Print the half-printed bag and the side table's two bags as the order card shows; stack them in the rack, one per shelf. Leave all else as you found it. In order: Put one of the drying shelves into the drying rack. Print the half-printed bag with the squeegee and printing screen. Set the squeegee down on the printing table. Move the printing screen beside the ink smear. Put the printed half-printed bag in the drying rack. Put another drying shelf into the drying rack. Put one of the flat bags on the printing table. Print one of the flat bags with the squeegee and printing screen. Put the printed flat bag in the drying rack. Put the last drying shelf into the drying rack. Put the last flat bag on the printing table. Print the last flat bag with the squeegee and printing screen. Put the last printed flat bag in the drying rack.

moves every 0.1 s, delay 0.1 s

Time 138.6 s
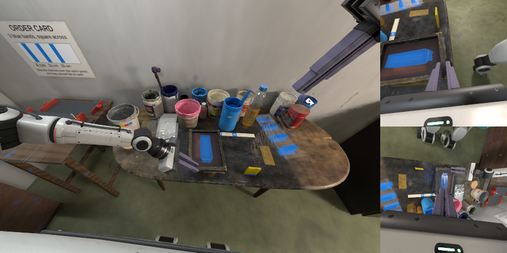C547 R564539321459591504409459509002e624507256 L508627314567574498497500400014e397547298 E506547

R484518543502499507500 L498448500
R477520541502499508500 L487454501
R469520536501499509500 L473461503
R459518526502499508500e485509521 L460476504
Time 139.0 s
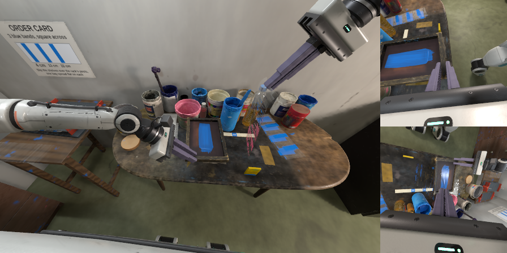C547 R556548338449586504414449508002e618510267 L504606314567574498497500400014e391537295 E506547

R452517516502500508500e488507516 L452490504
R449515507501501507500 L448496504
R448514503501501507500 L448498505
R448513503501500506500 L450499505
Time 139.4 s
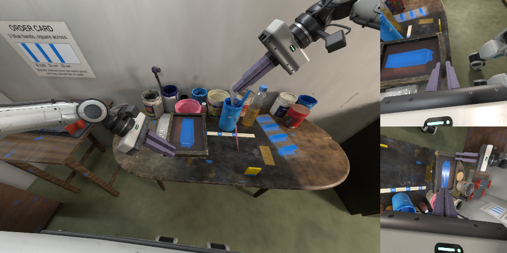C547 R535555345440580505420440507002e612514276 L483601316568573497497500400014e377536279 E506547

R449512503501500505500 L454499505
R452512503e479501516 L465499504
R458513503e478499515 L477499503
R473513502e486502510 L489499501
